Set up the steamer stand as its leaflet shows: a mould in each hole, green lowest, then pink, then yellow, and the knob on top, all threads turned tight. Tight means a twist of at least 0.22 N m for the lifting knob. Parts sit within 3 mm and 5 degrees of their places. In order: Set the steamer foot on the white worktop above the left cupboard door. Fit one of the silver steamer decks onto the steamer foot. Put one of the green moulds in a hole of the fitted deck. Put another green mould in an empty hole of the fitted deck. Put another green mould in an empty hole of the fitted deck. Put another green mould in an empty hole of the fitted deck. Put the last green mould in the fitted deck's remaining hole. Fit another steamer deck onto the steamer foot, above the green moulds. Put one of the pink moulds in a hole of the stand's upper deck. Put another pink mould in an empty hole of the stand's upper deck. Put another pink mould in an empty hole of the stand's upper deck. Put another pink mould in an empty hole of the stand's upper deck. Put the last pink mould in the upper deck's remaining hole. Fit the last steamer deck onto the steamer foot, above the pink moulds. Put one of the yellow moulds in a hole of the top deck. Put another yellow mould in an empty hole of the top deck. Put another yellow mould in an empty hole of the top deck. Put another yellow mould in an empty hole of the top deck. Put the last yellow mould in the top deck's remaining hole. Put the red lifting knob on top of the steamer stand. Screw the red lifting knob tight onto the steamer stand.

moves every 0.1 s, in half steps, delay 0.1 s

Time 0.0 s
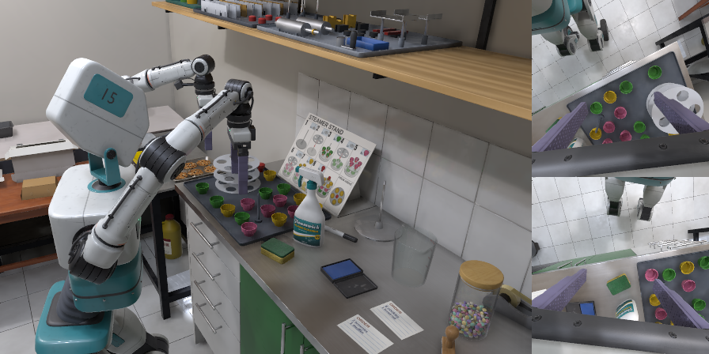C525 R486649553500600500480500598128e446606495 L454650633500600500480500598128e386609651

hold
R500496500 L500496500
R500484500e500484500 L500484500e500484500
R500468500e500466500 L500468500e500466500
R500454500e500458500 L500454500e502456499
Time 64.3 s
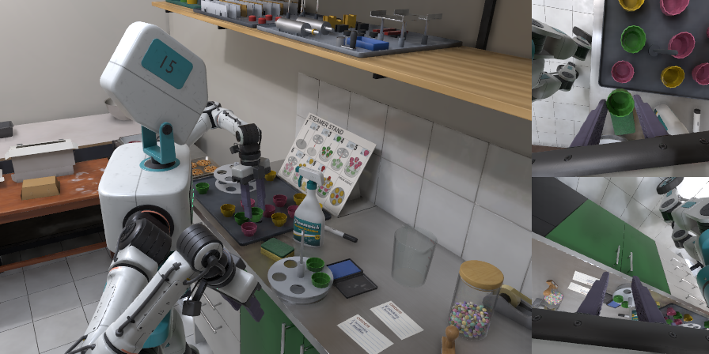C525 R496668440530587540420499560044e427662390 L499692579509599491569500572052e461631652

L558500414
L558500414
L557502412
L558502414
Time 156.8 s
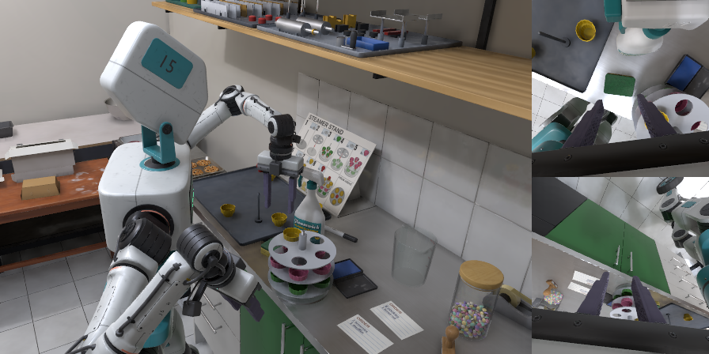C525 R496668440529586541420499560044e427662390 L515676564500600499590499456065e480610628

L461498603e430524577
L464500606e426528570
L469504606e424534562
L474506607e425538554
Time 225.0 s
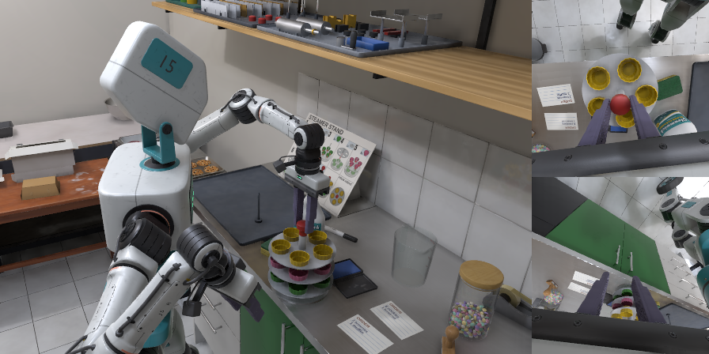C525 R496668440530586541420499560044e427662390 L531669524500600500451500587037e491602587

L500502500500610500500e511520508
L501502502498608501500
L501500502498608501500e509520509
L501500502498608501500
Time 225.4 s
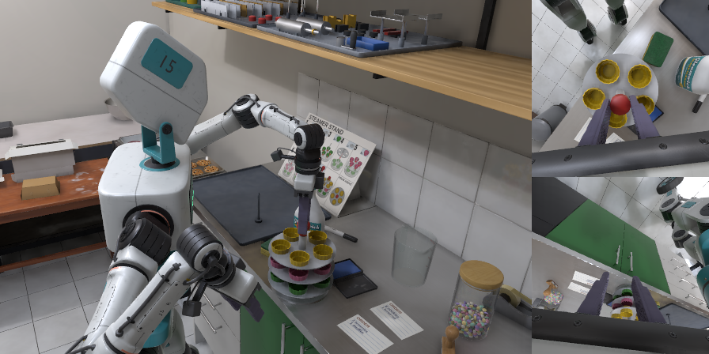C525 R496668440530586541420499560044e427662390 L531669524500600500532500595037e493606588

L501500502498608501500
L501500502498608501500e508518507
L501500502498608501500
L501500502498608501500
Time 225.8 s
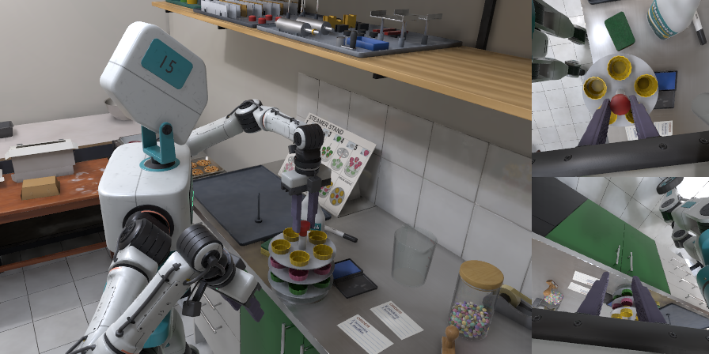C525 R496668440530586541420499560044e427662390 L531670524500600500591500541037e495610589

L501500502498610501500e506514503
L501500502500610500500
L501500502500608500500
L502500504500608500500e505514502
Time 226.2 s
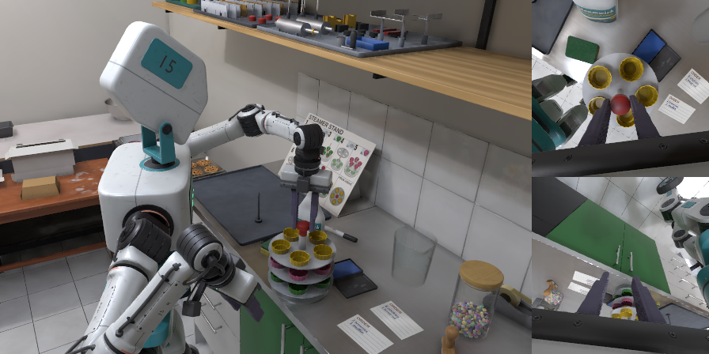C525 R496668440530586541420499560044e427662390 L531670524500600500592500460037e497614590

L502500504500608500500
L502500504500608500500
L502500504500608500500e504508498
L501500502500608500500
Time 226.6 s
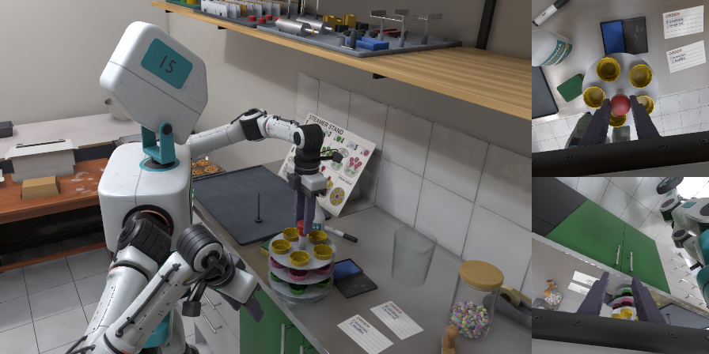C525 R496668440530586541420499560044e427662390 L531670524500600500532500405037e498618590

L503500501500608500500
L503500501500608500500e504510498
L503500501500608500500
L503500501500602500510
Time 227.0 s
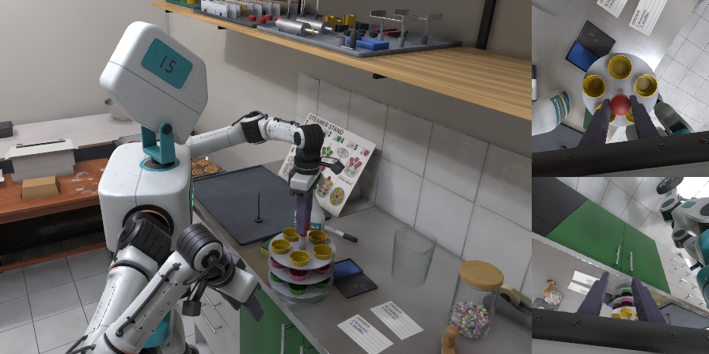C525 R496668440530586541420499560044e427662390 L531670524500600500453500412037e499620589

L503500501500564500509
L503500501500524500500
hold
hold
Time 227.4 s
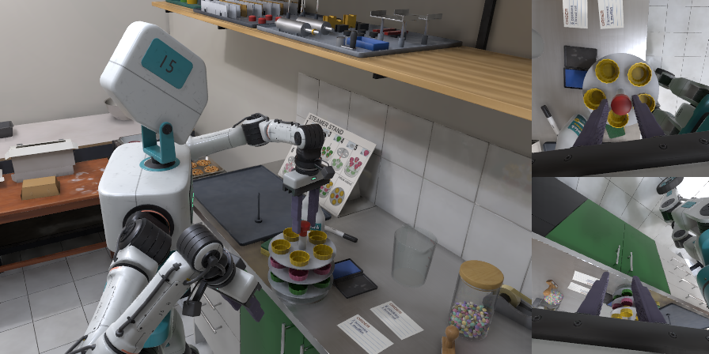C525 R496668441529587541420499560044e427662390 L532670524500600500422500437046e499622589

hold
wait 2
L500500500500454500500e496490502
L500500500500408500500
L500498500500392500500
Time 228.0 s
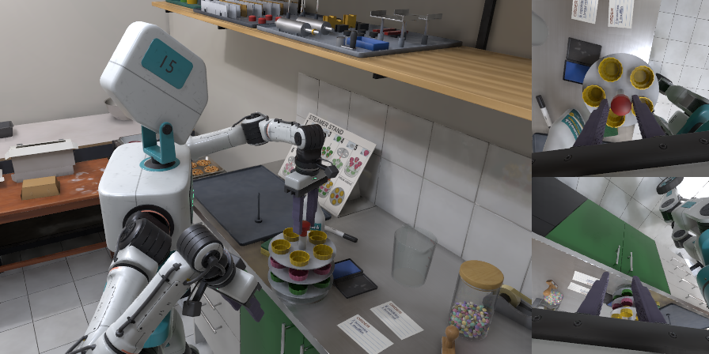C525 R496668440529587541420499560044e427662390 L532670524500600500439500420046e499621589

L498500501500392500500e496488505
L500500500500392500500
L500498500500392500500e496484500
L500500500500390500500
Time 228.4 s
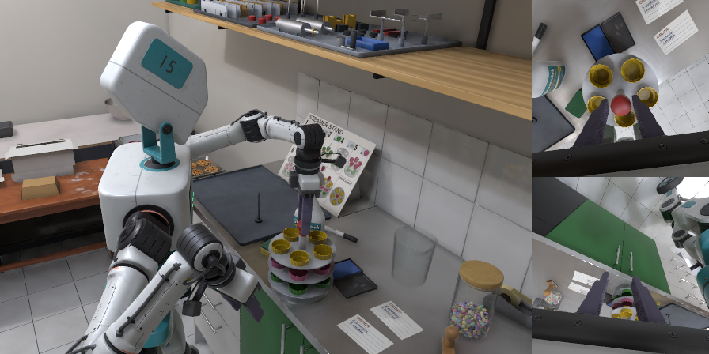C525 R496668440530587541420499560044e427662390 L531670524500600500517500402046e498619590

L500500500500390500500
L500500500500392500500e495484498
L500500500500392500500
L500500500501392502500e494484497
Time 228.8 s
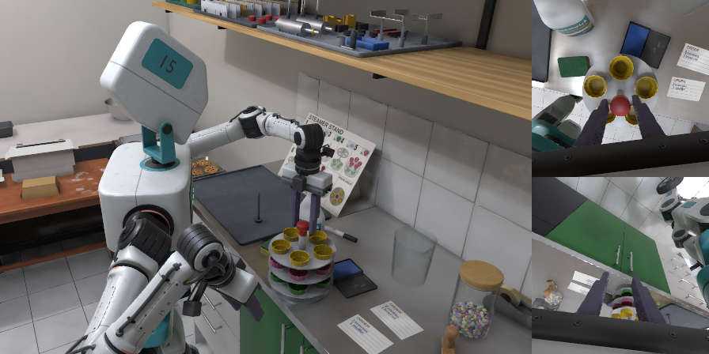C525 R496668440529587541420499560044e427662390 L532670524500600500585500447046e497616590

L500500500501392502500
L499500498500392500500
L499500498500392500500e491480500
L500498500500392500500
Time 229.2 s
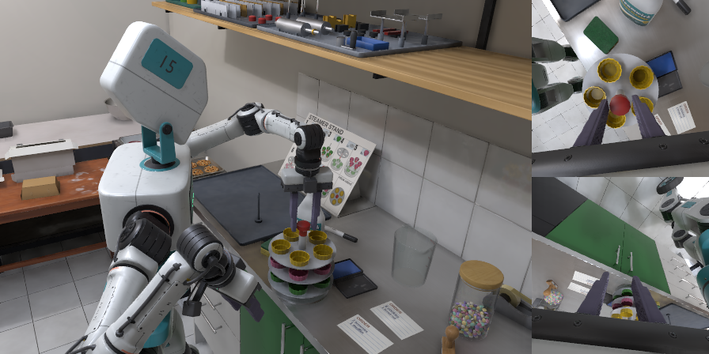C525 R496668440529587541420499560044e427662390 L531670524500600500597500526046e496613590

L500500500500392500500
L498502501500392500500e490482499
L500500500500392500500
L500498500500392500500e490478494
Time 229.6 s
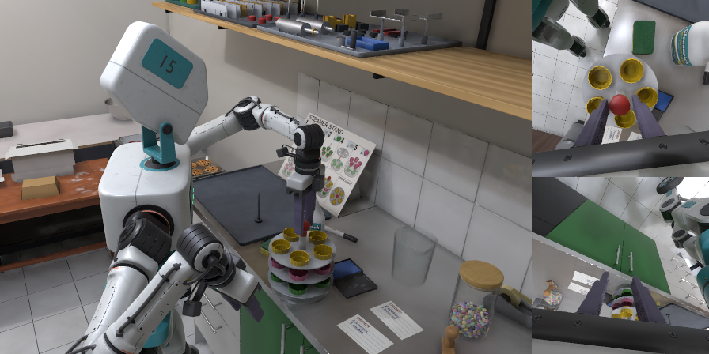C525 R496668441529587541420499560044e427662390 L531670524500600500546500589046e494608589

L500500500500392500500
L500500500500392500500e488480495
L500500500498392501500
L500498500498392501500e486478492
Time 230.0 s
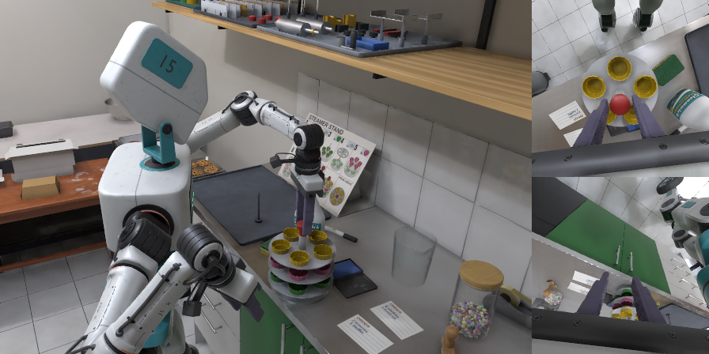C525 R496668440529587541420499560044e427662390 L531670524500600500466500594046e492604588

L500500500500392500500
L500500500500392500500
L500500500500398500478e485478490
L500500500500436500500
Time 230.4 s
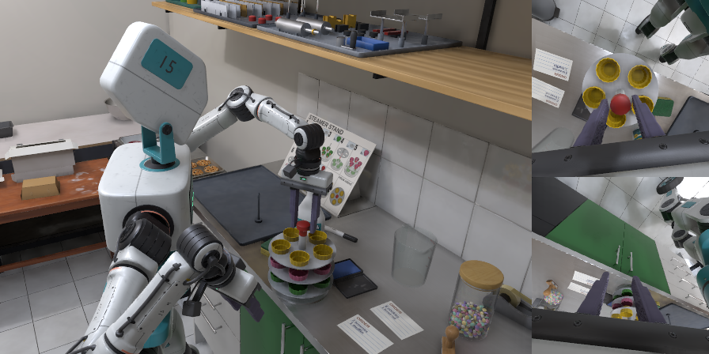C525 R496668440529587541420499560044e427662390 L531670524500600500408500539046e489600586

hold
L500502500
hold
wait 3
L500502500500544500500
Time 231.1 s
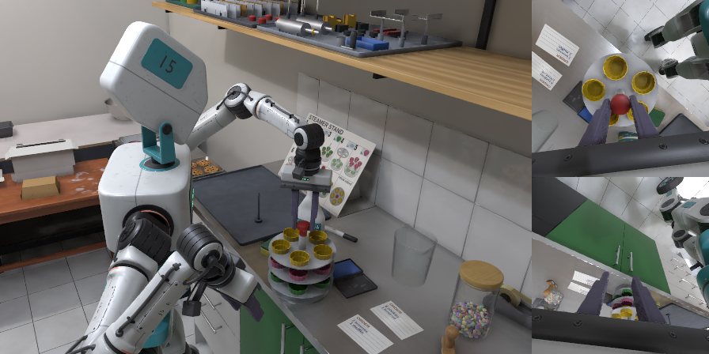C525 R496668440530587541420499560044e427662390 L531670524500600500402500522037e488598585

L500502500500590500500e513518511
L500502500500606500500
L500502500500608500500e513522511
L500502500498608501500
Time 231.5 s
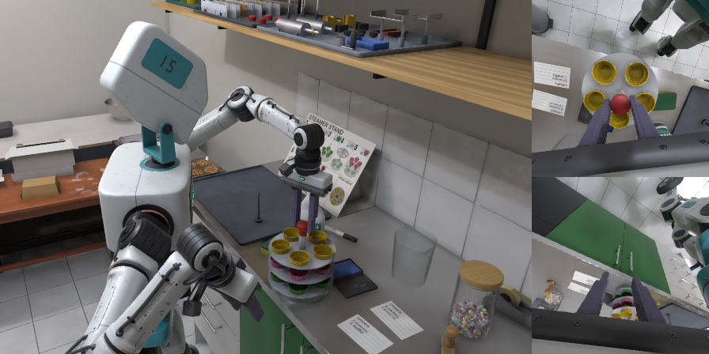C525 R496668440530586541420499560044e427662390 L531670524500600500427500568037e490601587

L500502500498608501500e512520509
L500502500500608500500
L500502500500608500500
L501502502500606500500e510520506
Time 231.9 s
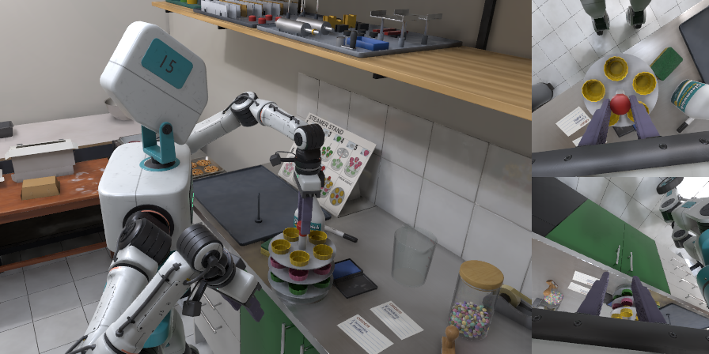C525 R496668440530586541420499560044e427662390 L531670524500600500500500600037e492605588

L499502503500606500500
L499502503500606500500
L499502503498606501500e507516505
L499502503498606501500
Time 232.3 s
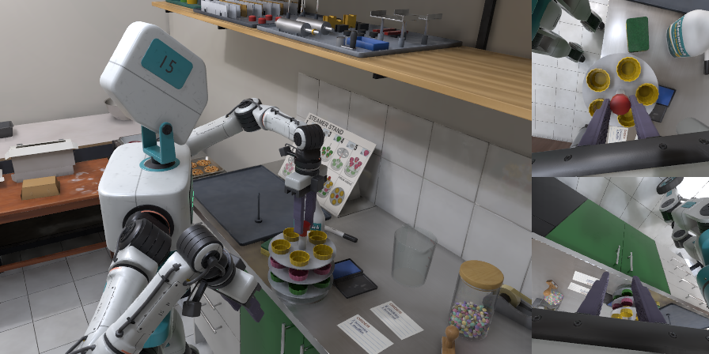C525 R496668440529586541420499560044e427662390 L531670524500600500572500569037e495610589

L501502502500606500500
L501502502500606500500e508516502
L502502504500606500500
L502502504500606500500
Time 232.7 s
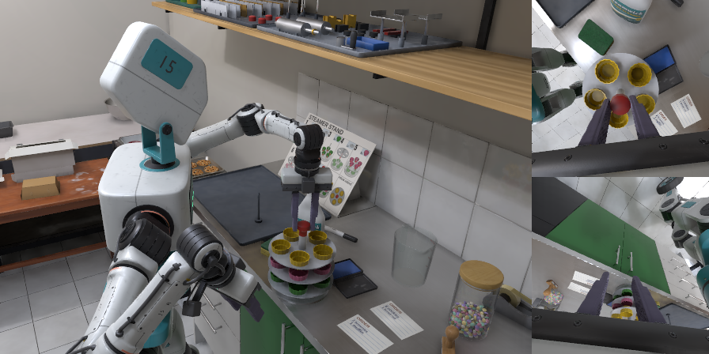C525 R496668440530586541420499560044e427662390 L531670524500600500600500495037e496613590

L502500504500606500500e505516502
L502500504500608500500
L502500504500608500500e504510500
L502500504500606500500
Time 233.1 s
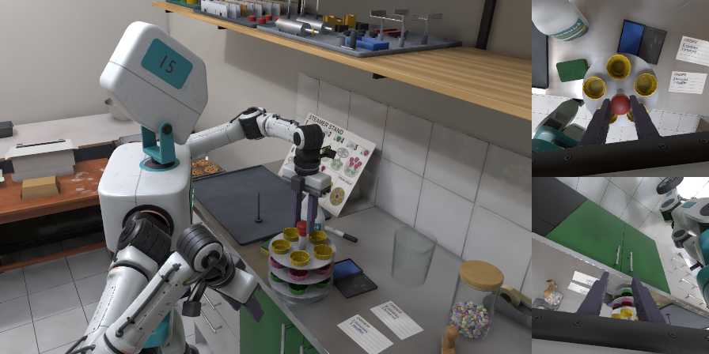C525 R496668440529586541420499560044e427662390 L531670524500600500565500424037e498617590

L502500504500606500500
L504500503500606500500e504510498
L503500501500598500500
L503500501500562500500
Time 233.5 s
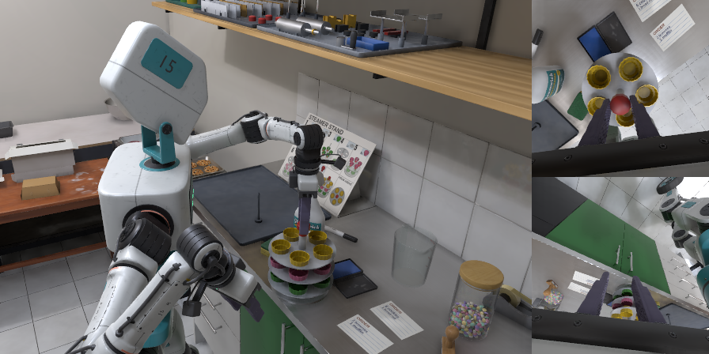C525 R496668440530586541420499560044e427662390 L531670524500600500490500401037e499620590

L501500502500524500500
hold
hold
L499500503500502500524
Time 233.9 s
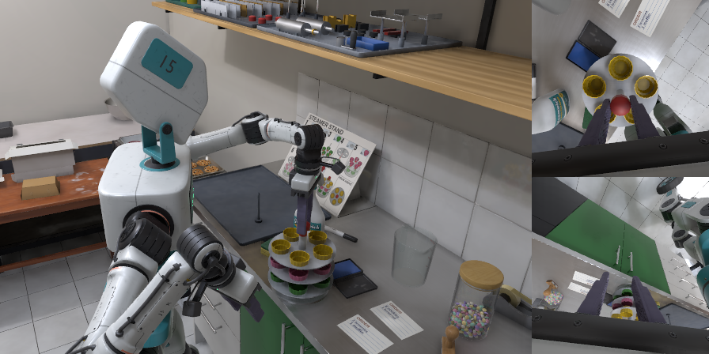C525 R496668440529586541420499560044e427662390 L531670524500600500464500407036e499621589

hold
hold
hold
hold
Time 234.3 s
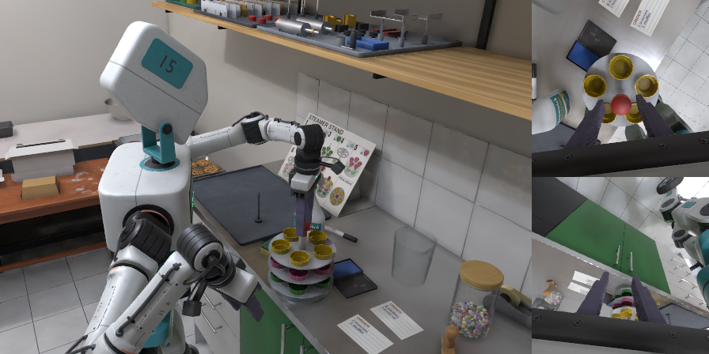C525 R496668441529587541420499560044e427662390 L531670525500600500463500407060e499621590

hold
L500486500
L500462500e491472491
L496444509e482452501
L487438527e478448519
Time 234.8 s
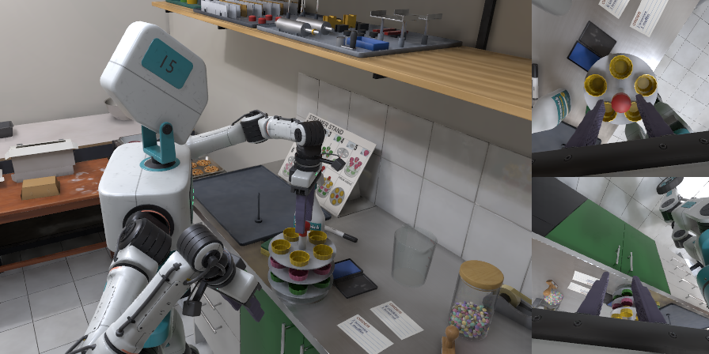C525 R496668441529587541420499560044e427662390 L531666525499600500463500407060e498618589

L477446549e474450544
L468466567e474466569
L464478576e473482581
L463482579e463478579
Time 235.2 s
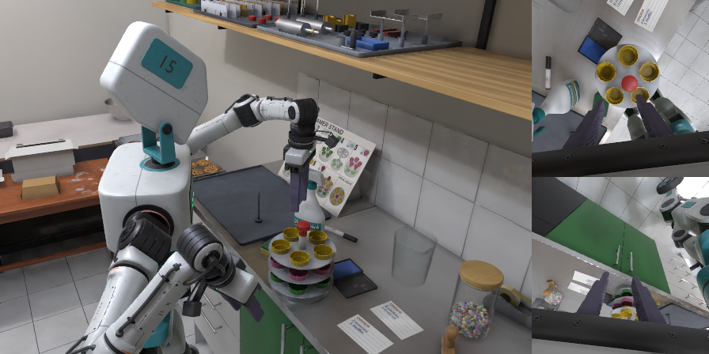C525 R496668440529586541420499560044e427662390 L527655534500600500463500407060e493608598

L466484571e464480567
L471486556e473490551
L483492536
L494498515
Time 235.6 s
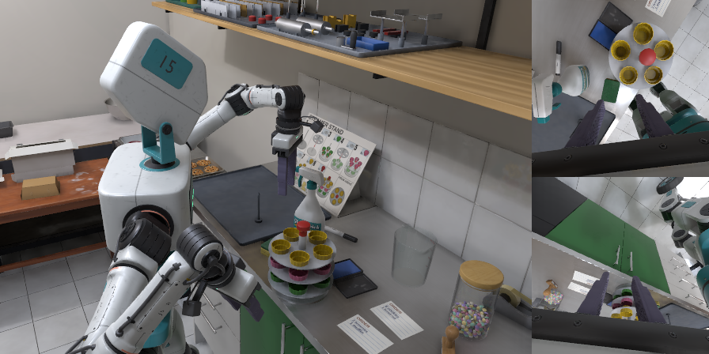C525 R496668441530586541420499560044e427662390 L520651550500600499463500407060e485604614

L499500503
hold
hold
hold
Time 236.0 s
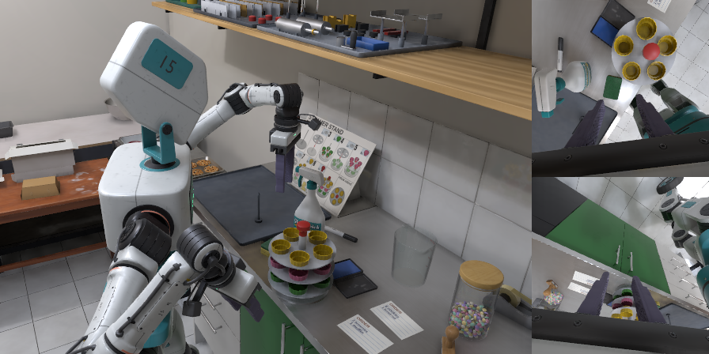C525 R496668440530586541420499560044e427662390 L519651552500600500463500407060e485605615

hold
hold
hold
hold
